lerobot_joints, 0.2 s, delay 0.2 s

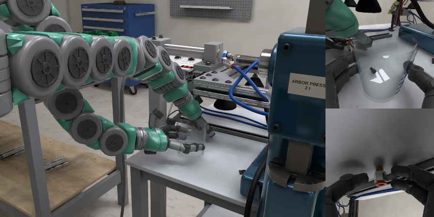R joints -19 31 -2 2 -30 18 -31, 961 13 11, 58 -18 -79, 39 92 7, 33, tips 0 -26 129, 12 25 131, -12 24 131. L joints -26 23 12 27 -12 -24 82, 823 -36 41, 93 -30 -23, -31 -95 0, 74, tips 0 49 145, 12 -42 147, -12 -42 147. Camera 191 -585 445, 65 68 -35, 72 -69 0
{"right_j1.pos": -19.1, "right_j2.pos": 31.2, "right_j3.pos": -1.7, "right_j4.pos": 1.8, "right_j5.pos": -29.7, "right_j6.pos": 17.6, "right_j7.pos": -30.8, "right_grip.pos": 26, "right_thumb_x.pos": 0.0, "right_thumb_y.pos": -25.6, "right_thumb_z.pos": 129.3, "right_index_x.pos": 11.5, "right_index_y.pos": 24.6, "right_index_z.pos": 130.5, "right_middle_x.pos": -11.5, "right_middle_y.pos": 24.2, "right_middle_z.pos": 130.7, "left_j1.pos": -26.1, "left_j2.pos": 22.7, "left_j3.pos": 11.8, "left_j4.pos": 26.6, "left_j5.pos": -12.1, "left_j6.pos": -23.7, "left_j7.pos": 82.1, "left_grip.pos": 59, "left_thumb_x.pos": 0.0, "left_thumb_y.pos": 49.1, "left_thumb_z.pos": 145.2, "left_index_x.pos": 11.5, "left_index_y.pos": -41.9, "left_index_z.pos": 146.5, "left_middle_x.pos": -11.5, "left_middle_y.pos": -42.0, "left_middle_z.pos": 146.7}

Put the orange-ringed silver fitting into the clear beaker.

{"right_j1.pos": -19.1, "right_j2.pos": 31.2, "right_j3.pos": -1.7, "right_j4.pos": 1.8, "right_j5.pos": -29.7, "right_j6.pos": 17.6, "right_j7.pos": -30.8, "right_grip.pos": 16, "right_thumb_x.pos": 0.0, "right_thumb_y.pos": -18.5, "right_thumb_z.pos": 129.3, "right_index_x.pos": 11.5, "right_index_y.pos": 17.7, "right_index_z.pos": 130.5, "right_middle_x.pos": -11.5, "right_middle_y.pos": 17.3, "right_middle_z.pos": 130.7, "left_j1.pos": -26.1, "left_j2.pos": 22.7, "left_j3.pos": 11.8, "left_j4.pos": 26.6, "left_j5.pos": -12.1, "left_j6.pos": -23.7, "left_j7.pos": 82.2, "left_grip.pos": 47, "left_thumb_x.pos": 0.0, "left_thumb_y.pos": 43.2, "left_thumb_z.pos": 145.1, "left_index_x.pos": 11.5, "left_index_y.pos": -36.4, "left_index_z.pos": 146.3, "left_middle_x.pos": -11.5, "left_middle_y.pos": -36.4, "left_middle_z.pos": 146.5}
